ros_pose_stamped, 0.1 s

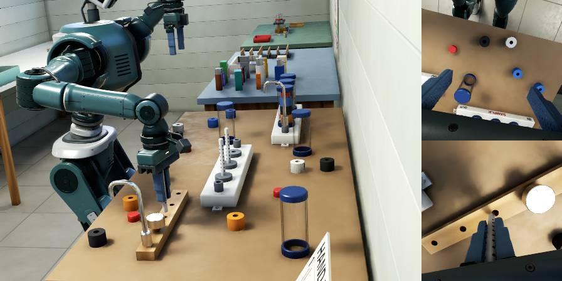R 380 -575 77, 2 0 -100, -26 -97 -1, 11. L 267 109 317, 0 0 -100, 0 100 0, 110. Base. Camera 753 -1750 588, -20 93 -30, 98 18 -8
right_pose: {position: {x: 0.3800, y: -0.5752, z: 0.0768}, orientation: {x: -0.991, y: 0.130, z: -0.011, w: 0.003}}
right_gripper: {position: 0.0110}
left_pose: {position: {x: 0.2669, y: 0.1093, z: 0.3172}, orientation: {x: -0.001, y: 1.000, z: -0.001, w: 0.001}}
left_gripper: {position: 0.1100}
base: {forward: 0.0000, left: 0.0000, turn_left: 0.000}

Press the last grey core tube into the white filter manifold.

right_pose: {position: {x: 0.3910, y: -0.5296, z: 0.0971}, orientation: {x: -0.992, y: 0.129, z: -0.008, w: 0.004}}
right_gripper: {position: 0.0000}
left_pose: {position: {x: 0.2671, y: 0.1094, z: 0.3171}, orientation: {x: -0.001, y: 1.000, z: -0.001, w: 0.001}}
